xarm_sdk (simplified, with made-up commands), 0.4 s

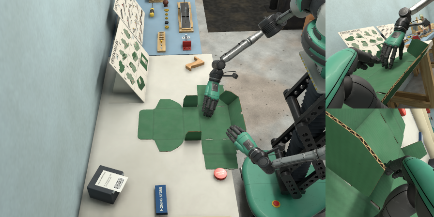R 471 -96 815, 34 3 -94, -1 100 3, 96, tips 15 -12 123, 21 106 124, 4 106 125, -12 107 122, -28 104 102. L 350 158 861, 9 -73 -67, -56 53 -64, 96, tips 15 12 123, 21 -104 125, 4 -106 125, -13 -107 122, -28 -104 102. Base. Camera 661 1236 2085, 2 -72 -69, -100 0 -4
right.set_servo_cartesian([471.1, -95.8, 814.6, 178.3, 19.7, 180.0])
right.set_gripper_position(850)
right.move_thumb(14.5, -12.4, 122.6)
right.move_index(21.1, 105.7, 124.2)
right.move_middle(4.0, 106.4, 125.3)
right.move_ring(-12.5, 106.7, 121.6)
right.move_little(-28.1, 104.4, 102.2)
left.set_servo_cartesian([349.5, 157.8, 861.0, -136.3, -21.2, -152.6])
left.set_gripper_position(850)
left.move_thumb(15.1, 12.2, 123.0)
left.move_index(21.2, -103.9, 124.9)
left.move_middle(4.0, -106.3, 125.3)
left.move_ring(-12.5, -106.9, 121.6)
left.move_little(-28.1, -104.4, 102.2)
base.move(0.0, 0.0, 0.0)

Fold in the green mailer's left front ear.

right.set_servo_cartesian([470.4, -96.4, 800.9, 178.4, 19.9, 179.9])
right.move_thumb(15.0, -11.8, 122.8)
right.move_index(21.1, 105.6, 124.3)
right.move_middle(3.9, 106.3, 125.3)
right.move_ring(-12.6, 106.7, 121.6)
right.move_little(-28.2, 104.3, 102.2)
left.set_servo_cartesian([349.2, 131.4, 859.0, -136.0, -21.7, -152.5])
left.move_thumb(15.3, 12.1, 123.6)
left.move_index(21.2, -105.9, 124.6)
left.move_middle(4.0, -106.2, 125.3)
left.move_ring(-12.6, -106.9, 121.5)
left.move_little(-28.2, -104.4, 102.2)
base.move(-0.1, 0.0, 0.0)
